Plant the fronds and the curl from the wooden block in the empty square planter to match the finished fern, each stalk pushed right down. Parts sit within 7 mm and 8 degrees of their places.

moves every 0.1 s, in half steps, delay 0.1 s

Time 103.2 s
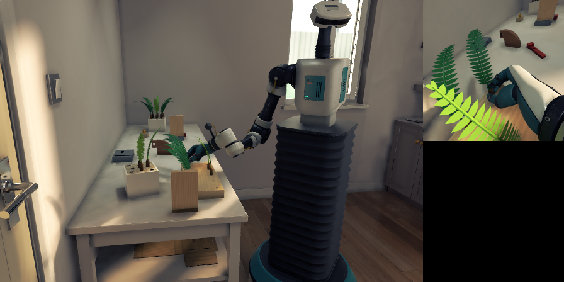C515 R472612576436566461451505587008t515534624i523557626m507557625r490541557l478541552e567591632

R503460499
R503458499
R501458498r499501499
R501468498
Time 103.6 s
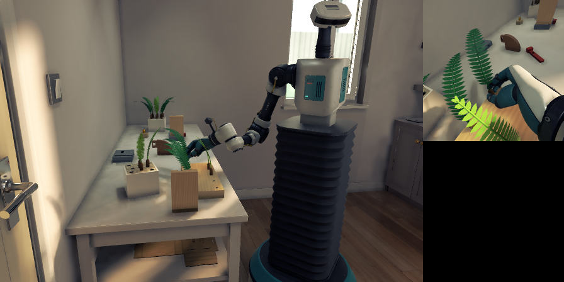C515 R472605576436566461451505587008t515534624i525556626m507557625r490542556l478542551e565590633

R500478500
R502488501
hold
hold
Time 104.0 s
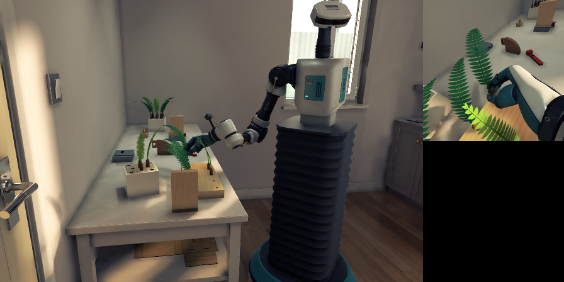C515 R472603576436566461451505587008t515534624i525556626m507557625r490542556l478542551e564590633

hold
R502472501500496500500
R503444505504494499500
R494414506510484495500
R484402503518478491500
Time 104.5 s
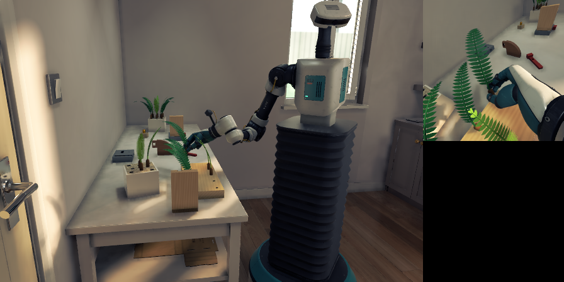C515 R472595577438568460448503585008t515534624i525556626m507557625r490542556l478542551e558586637

R477400495521472488500
R475408486523470486500
R476418482526470485500
R476422482526472483500
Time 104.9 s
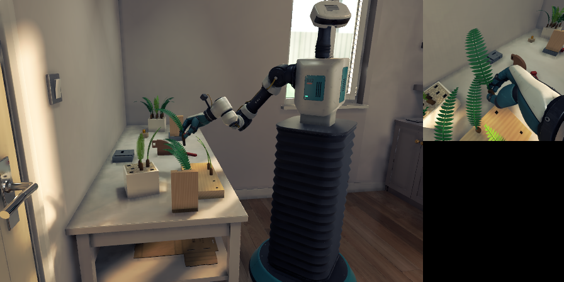C515 R468578576453578460432497573008t515534624i525556626m507557625r490542556l478542551e538571644

R476426482526472483500
R474426483524472483500
R471426485523472482500
R469422486519472479500
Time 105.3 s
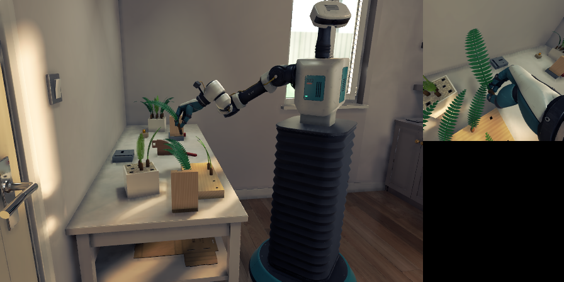C515 R463565573469589467419494559008t515534624i525556626m507557625r490542556l478542551e523552646

R468418483516470478500
R468418483509468478500
R469420480502466480500
R471422478496466480500
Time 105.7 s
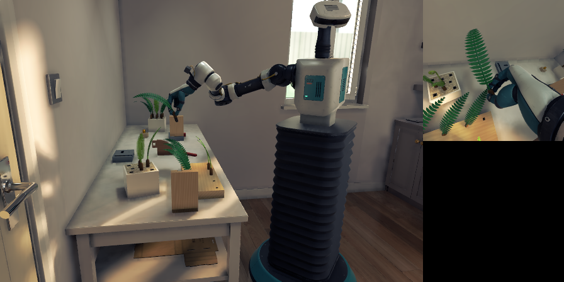C515 R457550571489595469409503541008t515534624i525556626m507557625r490542556l478542551e515540643

R478434478492470485500
R485448481493476489500
R493468487495486496500
R499484491496494499500
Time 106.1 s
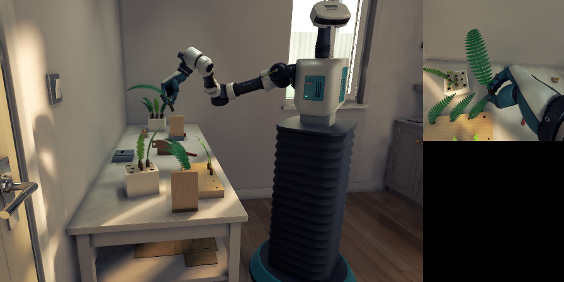C515 R454540568503593464404512525008t515534624i525556626m507557625r490542556l478542551e512541635

hold
hold
hold
Rt503515495r500501500 B502497505
B508490518
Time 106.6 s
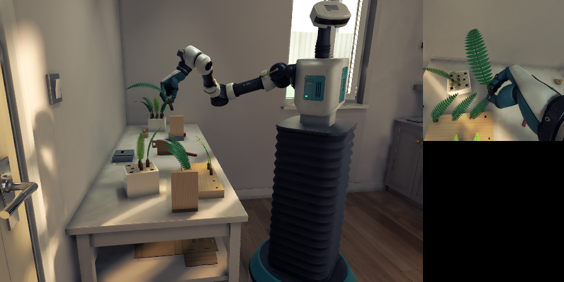C515 R454540567503593464404512524008t515534624i525556626m507557625r490542556l478542551e511540634

B516480536
B524472552
B529466561
B529466562
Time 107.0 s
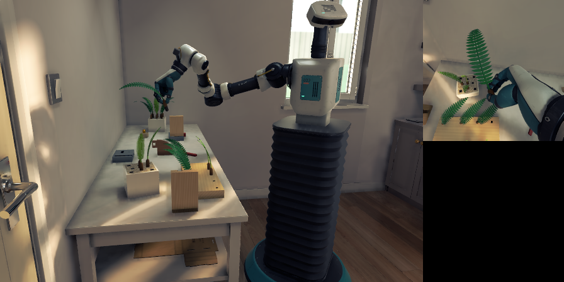C515 R446540547507593464402512513008t516534624i525556626m507557625r490543556l478542551e492541617

B525470555
B518478541
B510488523
hold
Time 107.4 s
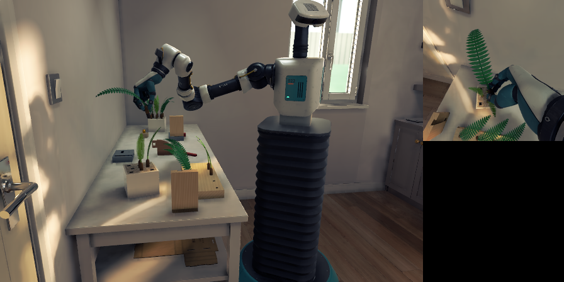C515 R437541519512593466401513499008t516534624i525556626m507557625r490543556l478542551e476540599

hold
hold
hold
hold
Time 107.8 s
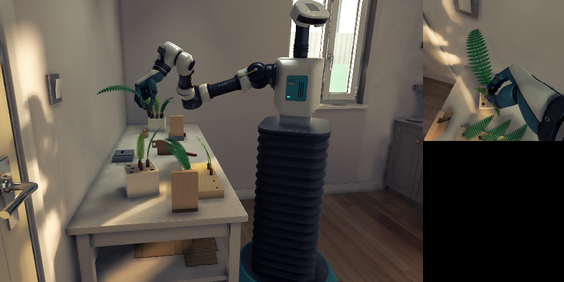C515 R440539519512593466401512498008t516534624i525556626m507557625r490543556l478542551e477540599

hold
hold
R506494500
hold
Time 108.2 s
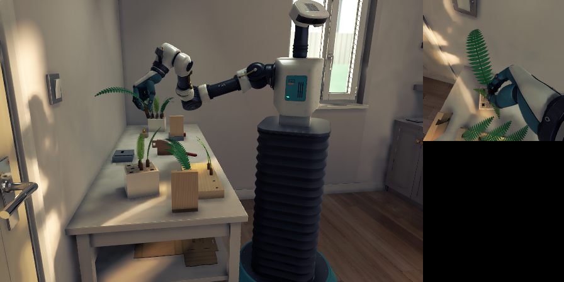C515 R438540519512593466401513499008t516534624i525556626m507557625r490543556l478542551e477540599

hold
hold
R490502491497492497500
R476510482494484492500
